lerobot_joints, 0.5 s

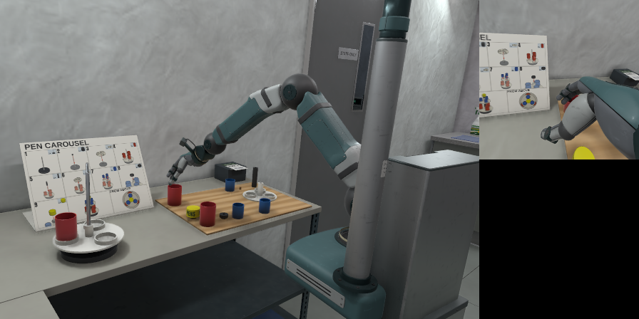R joints -16 36 93 0 51, 725 234 154, 23 56 -80, 93 -38 0, 67, tips 15 6 124, 21 88 126, 5 88 125. Torso joints 622. Camera -502 788 564, 80 -55 -24, -55 -83 7
{"j1.pos": -16.4, "j2.pos": 36.4, "j3.pos": 92.8, "j4.pos": 0.4, "j5.pos": 51.4, "grip.pos": 69, "thumb_x.pos": 15.1, "thumb_y.pos": 6.1, "thumb_z.pos": 124.4, "index_x.pos": 20.9, "index_y.pos": 87.5, "index_z.pos": 125.7, "middle_x.pos": 4.7, "middle_y.pos": 88.1, "middle_z.pos": 125.4, "t1.pos": 622.0}

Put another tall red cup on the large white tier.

{"j1.pos": -9.3, "j2.pos": 44.3, "j3.pos": 89.9, "j4.pos": -14.2, "j5.pos": 64.1, "grip.pos": 70, "thumb_x.pos": 14.8, "thumb_y.pos": 5.1, "thumb_z.pos": 124.4, "index_x.pos": 20.9, "index_y.pos": 87.4, "index_z.pos": 125.7, "middle_x.pos": 4.7, "middle_y.pos": 88.0, "middle_z.pos": 125.4, "t1.pos": 622.0}
